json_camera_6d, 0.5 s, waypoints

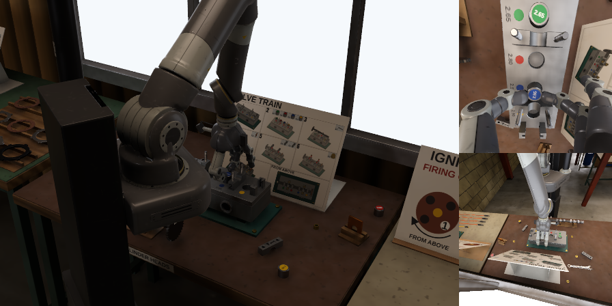R -6 63 1775, 1 86 52, 52 -45 73, 22, tips 0 -25 158, 30 95 176, 0 20 161, -30 95 176. Base. Camera 1078, 0 -86 -51
{"arm": {"position": [-0.006, 0.063, 1.775], "rotation": [-0.855, -0.265, 0.447, 0.519, -0.445, 0.729], "gripper": 0.022, "thumb": [0.000, -0.025, 0.158], "index": [0.030, 0.095, 0.176], "middle": [0.000, 0.020, 0.161], "ring": [-0.030, 0.095, 0.176]}, "base": [0.000, 0.000, 0.000]}

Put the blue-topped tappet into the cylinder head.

{"arm": {"position": [-0.006, 0.075, 1.782], "rotation": [-0.854, -0.265, 0.447, 0.519, -0.445, 0.730], "gripper": 0.007, "thumb": [0.000, -0.020, 0.156], "index": [0.030, 0.094, 0.176], "middle": [0.000, 0.011, 0.157], "ring": [-0.030, 0.094, 0.176]}, "base": [0.000, 0.000, 0.000]}
